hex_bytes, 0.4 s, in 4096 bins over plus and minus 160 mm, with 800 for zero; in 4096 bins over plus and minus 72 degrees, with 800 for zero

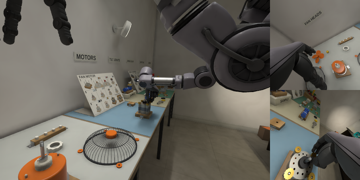R 118 254 888, -1 100 0, 58 1 81, 16, tips 16 32 124, 22 62 124, 5 64 125, -12 41 59, -27 38 54. L -163 -34 215, 0 100 0, 99 0 -16, 96, tips 15 12 123, 26 -105 124, 5 -106 125, -16 -106 122, -40 -102 103. Base. Camera 360, 1 20 98, 100 -5 0

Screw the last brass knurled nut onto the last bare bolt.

7FE7F78078027FF2ADD2A8008008008017F48018008008008007FA80C802803815800800800800800800000800800800800800800800800800800800800800800800800800800
